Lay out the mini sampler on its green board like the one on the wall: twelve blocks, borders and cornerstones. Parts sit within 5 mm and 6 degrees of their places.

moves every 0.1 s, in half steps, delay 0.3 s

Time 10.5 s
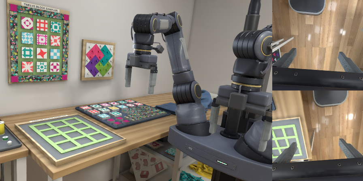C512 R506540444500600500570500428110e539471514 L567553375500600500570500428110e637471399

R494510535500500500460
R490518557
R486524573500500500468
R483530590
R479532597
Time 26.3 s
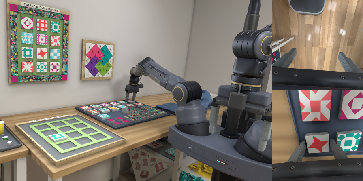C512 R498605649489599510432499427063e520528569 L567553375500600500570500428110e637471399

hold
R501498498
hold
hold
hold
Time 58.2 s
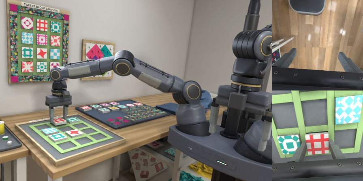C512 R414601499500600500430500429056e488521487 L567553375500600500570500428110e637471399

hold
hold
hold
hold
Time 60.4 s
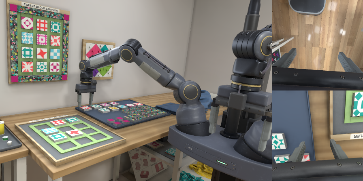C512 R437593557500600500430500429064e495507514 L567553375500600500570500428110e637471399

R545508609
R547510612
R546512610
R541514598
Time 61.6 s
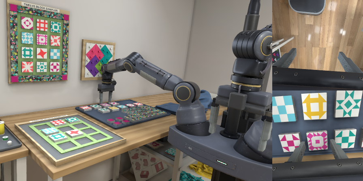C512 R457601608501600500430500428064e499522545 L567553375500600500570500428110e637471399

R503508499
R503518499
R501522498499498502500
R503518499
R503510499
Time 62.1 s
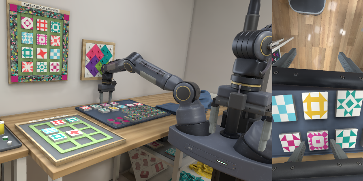C512 R457602608500600500430500429064e499523545 L567553375500600500570500428110e637471399

hold
hold
R502498501500500500487
hold
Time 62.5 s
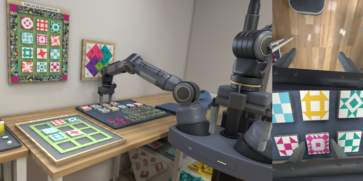C512 R457605608500600500431500428064e499524545 L567553375500600500570500428110e637471399

hold
hold
hold
hold
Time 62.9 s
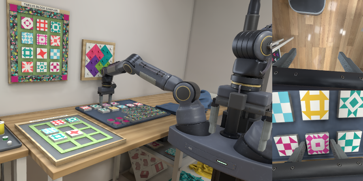C512 R457605608500600500431500428062e499524546 L567553375500600500570500428110e637471399

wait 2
R503478499
R502462496e499486488
R496454476
R491462451
R483468422
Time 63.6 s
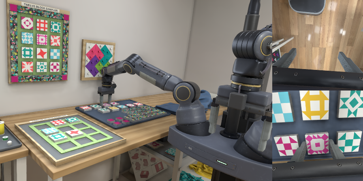C512 R457603608500600500431500428056e499523545 L566553375500600500570500428110e637471399

R479474403
R476480390
R476484386
R476488386
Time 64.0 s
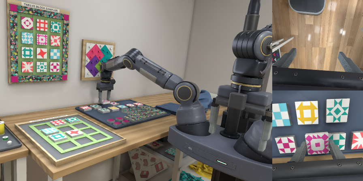C512 R454596596500600500431500428056e498513533 L567553375500600500570500428110e637471399

R475488387
R475492387
R475494387
R474496385
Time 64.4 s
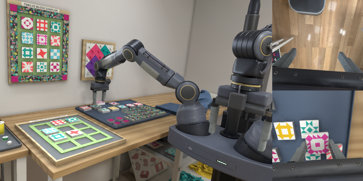C512 R448593573500600500431500428056e498503519 L567553375500600500570500428110e637471399

R474496385e503486435
R476498386
R476498386
R475500387
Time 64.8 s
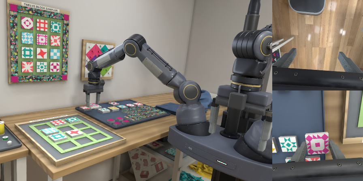C512 R443592550500600500431500428056e499499507 L567553375500600500570500428110e637471399

R475502387
R473502387
R474504385
R475506387
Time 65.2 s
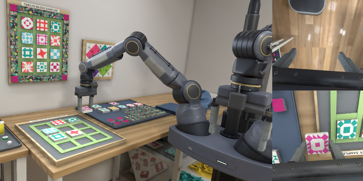C512 R437593527500600500431500428056e500498495 L567553375500600500570500428110e637471399

R475508387
R478508400
R482510418
R489512441
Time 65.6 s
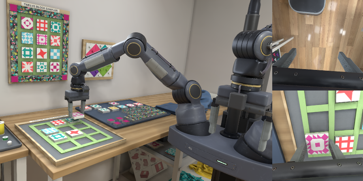C512 R432594504500600500431500428056e499501484 L567553375500600500570500428110e637471399

R493514461
R497510479
hold
R502498501500502500500
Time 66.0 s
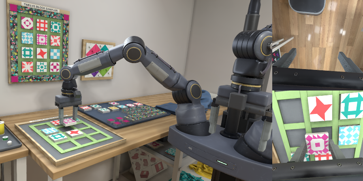C512 R428597488500600500431500428056e498505478 L567553375500600500570500428110e637471399

hold
hold
R502506501
R500516500
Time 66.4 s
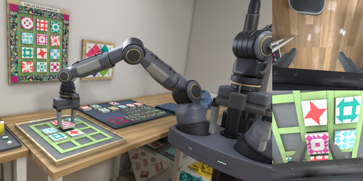C512 R427598486500600500430500428056e498506478 L567553375500600500570500428110e637471399

R500520500e494518490
R502518501500500500510
R502510501500500500508
hold
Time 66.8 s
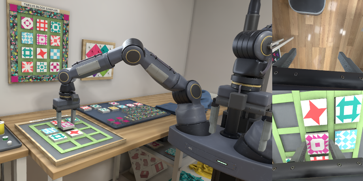C512 R427600486500600500430500429056e497508477 L567553375500600500570500428110e637471399

hold
hold
hold
hold
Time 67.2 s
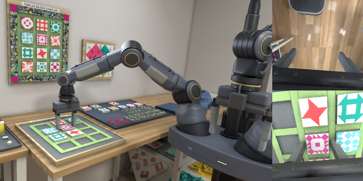C512 R427602486500600500430500429064e497509477 L567553375500600500570500428110e637471399

hold
R503480499
R505466504
R511462523
R518470549
R527478576
R534484595
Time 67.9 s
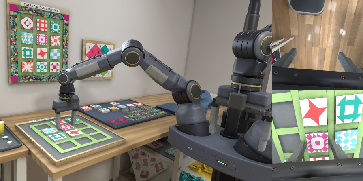C512 R427598487500600500430500429064e498506478 L567553375500600500570500428110e637471399

R538488604500502500500
R539490606
R538492604500502500500
R538494608502502501500
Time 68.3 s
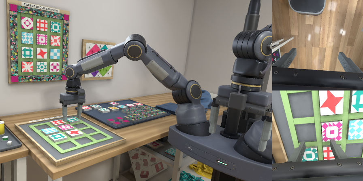C512 R433594503500600500430500429064e501499486 L567553375500600500570500428110e637471399

R540496609
R541498607500502500500
R539498606e498500544
R538500604500502500500
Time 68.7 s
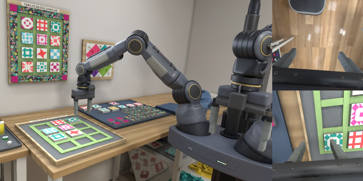C512 R440593524500600500429500430064e502495497 L567553375500600500570500428110e637471399

R539502606
R537506605
R537508605500502500500
R538512604
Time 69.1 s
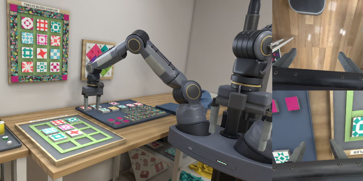C512 R448594546500600500428500431064e502495507 L567553375500600500570500428110e637471399

R535514593502502501500
R529516577502502501500
R521518553
R515520534
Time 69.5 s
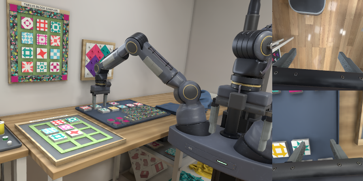C512 R455596568500600500427500431064e501499518 L567553375500600500570500428110e637471399

R507514517
hold
hold
hold
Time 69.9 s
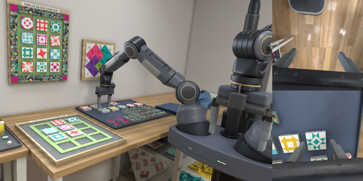C512 R459600578500600500427500432064e499503523 L567553375500600500570500428110e637471399

R504506500
R504516500
R503522499
R503520499
hold
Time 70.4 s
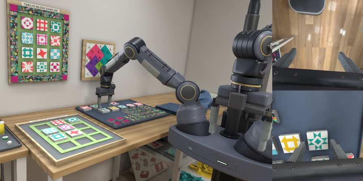C512 R459601578500600500427500432064e499504523 L567553375500600500570500428110e637471399

R503502499
hold
R502498501500500500487
R502498501
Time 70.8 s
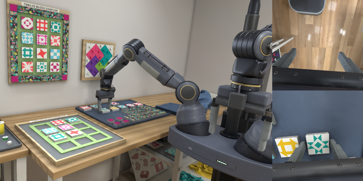C512 R459605578500600500427500432064e498505524 L567553375500600500570500428110e637471399

hold
hold
hold
hold
hold
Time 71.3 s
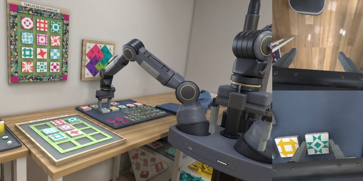C512 R459605578500600500427500432056e498505524 L567553375500600500570500428110e637471399

hold
R503480499
R502462496
R502454479
R501460453
R500470424
R499476406500498500500e521458444
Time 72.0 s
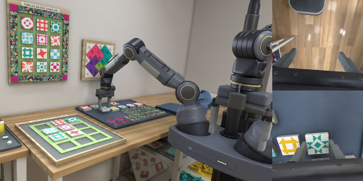C512 R459600577500600500427500432056e500502522 L567553375500600500570500428110e637471399

R499480393e523460440
R498484390e526464443
R498488390498498499500e526468448
R499490388
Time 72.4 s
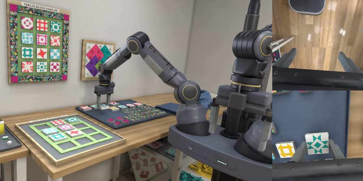C512 R458595561500600501427500431056e505493511 L567553375500600500570500428110e637471399

R499490388
R498494390
R497496387500498500500
R498498390
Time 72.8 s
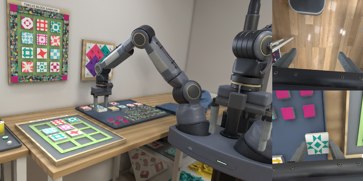C512 R458593539500600500428500431056e510487501 L567553375500600500570500428110e637471399

R499498388
R498498390
R498500392499498502500
R498502392
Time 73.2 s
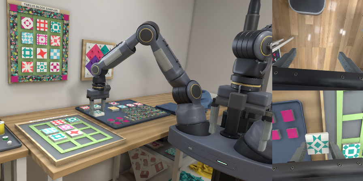C512 R457592516500600501428501430056e514484491 L567553375500600500570500428110e637471399

R497504387e509510440
R498504390498498499500e509516437
R497506387e508518439
R498508394
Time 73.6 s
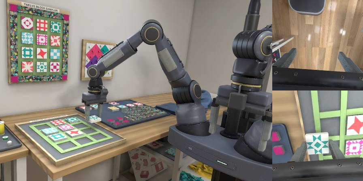C512 R456593493500600500429500430056e516485480 L567553375500600500570500428110e637471399

R498510403
R499512421500498500500
R499514439
R500514460
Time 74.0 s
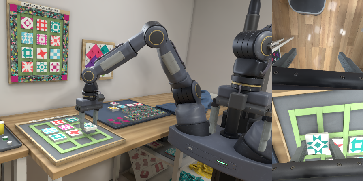C512 R455594471500600500430500429056e518489469 L567553375500600500570500428110e637471399

R500508482
R501502494
hold
hold
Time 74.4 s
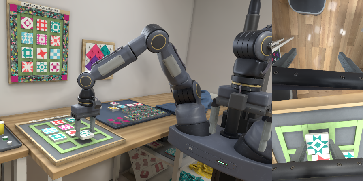C512 R455597460500600500430500428056e518492464 L567553375500600500570500428110e637471399

R501508503
R501518503
R501522503
R502518501499500502510
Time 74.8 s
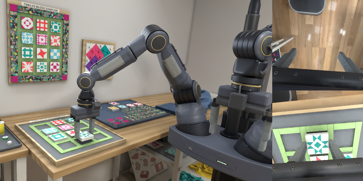C512 R455598459500600500430500428056e517492464 L567553375500600500570500428110e637471399

R502510501500500500508
hold
hold
hold
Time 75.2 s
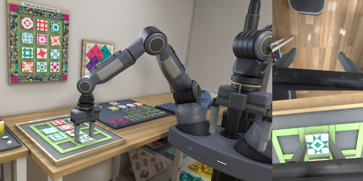C512 R455602459500600500430500428056e516494463 L567553375500600500570500428110e637471399

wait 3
R502482501
R504466506
R507462526
R514472554
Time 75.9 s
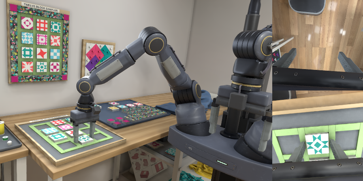C512 R455602459500600500430500428064e516494463 L567553375500600500570500428110e637471399

R519480583
R523484603
R527488613
R527490613
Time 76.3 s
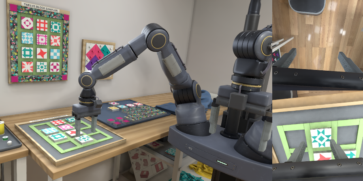C512 R456596466500600500430500428064e519488469 L567553375500600500570500428110e637471399

R526492615500502500500
R526494615
R526494615
R526494615e502490550
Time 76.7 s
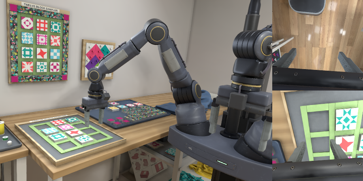C512 R461593489500600500430500428064e519482483 L567553375500600500570500428110e637471399

R528496616
R527498613
R527498613
R527498613502502501500
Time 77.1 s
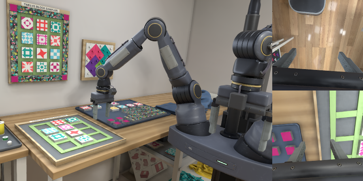C512 R466593513500600500430500429064e519480494 L567553375500600500570500428110e637471399

R527498613
R528498616
R527500613
R526502615
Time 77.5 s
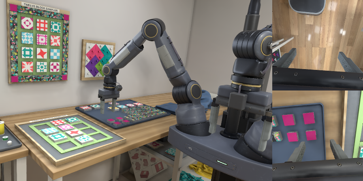C512 R471593536500600500429500430064e518480505 L567553375500600500570500428110e637471399

R527504613
R527504613500502500500
R527506613
R525508613
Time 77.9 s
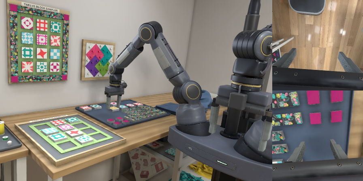C512 R476593560500600500429500430064e514485515 L567553375500600500570500428110e637471399

R527510613
R528512612
R526514602
R520516581e485548548
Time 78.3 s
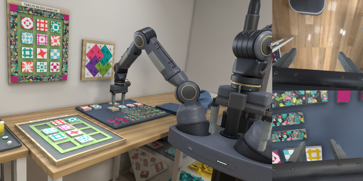C512 R481595583500600500428500430064e509493527 L567553375500600500570500428110e637471399

R515518561
R510518538
R506510519
hold
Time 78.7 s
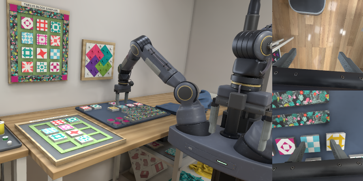C512 R486598602500600499428500430064e506503537 L567553375500600500570500428110e637471399

hold
hold
hold
R503510499
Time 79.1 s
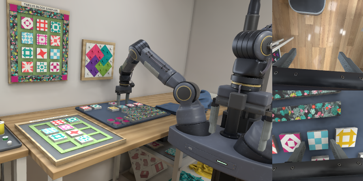C512 R486600606500600500428500430064e506505539 L567553375500600500570500428110e637471399

R504520497500502500500
R503524499
R503518499
R503508499
R503502499
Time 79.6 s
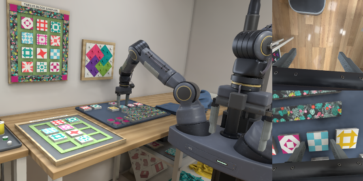C512 R487603605500600500428500431064e505507540 L567553375500600500570500428110e637471399

hold
R502498501500500500487
hold
hold
hold
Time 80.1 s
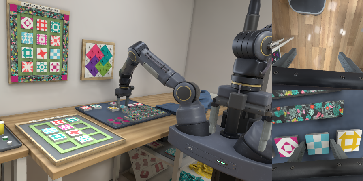C512 R486605605500600500428500431064e505507540 L567553375500600500570500428110e637471399

hold
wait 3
R503480499
R502462496
R495456478
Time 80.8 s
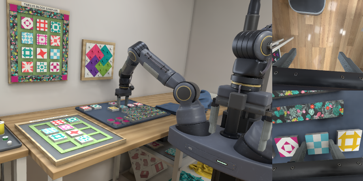C512 R486605605500600500428500431056e505507540 L567553375500600500570500428110e637471399

R490462453
R482470424
R478476404500498500500
R472480393
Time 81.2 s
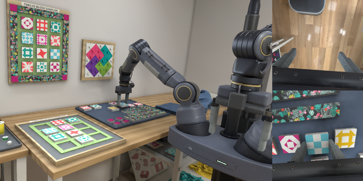C512 R486599602500600500428500431056e506501536 L567553375500600500570500428110e637471399

R472484390
R472488390e517462439
R472490388e518466442
R472492388e518470444
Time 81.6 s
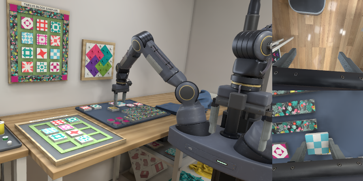C512 R480594583500600500428500430056e510491523 L567553375500600500570500428110e637471399

R473494391500498500500
R472496388
R472496388
R472498388
